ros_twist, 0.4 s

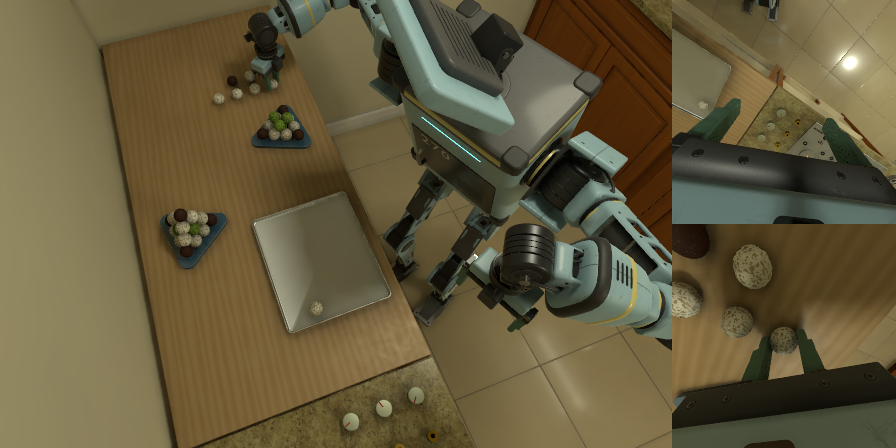R 166 -663 24, -1 0 -100, -96 -27 1, 33. L 380 293 325, 0 0 -100, 0 100 0, 110. Base. Camera 772 315 1151, -32 -35 -88, -74 68 -1

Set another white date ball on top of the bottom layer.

right_twist: {linear: {x: 0.012, y: 0.026, z: 0.078}, angular: {x: 0.00, y: 0.00, z: 0.00}}
right_gripper: {position: 0.032}
left_twist: {linear: {x: 0.000, y: 0.000, z: 0.000}, angular: {x: 0.00, y: 0.00, z: 0.00}}
left_gripper: {position: 0.110}
cmd_vel: {linear: {x: 0.000, y: 0.000}, angular: {z: 0.000}}
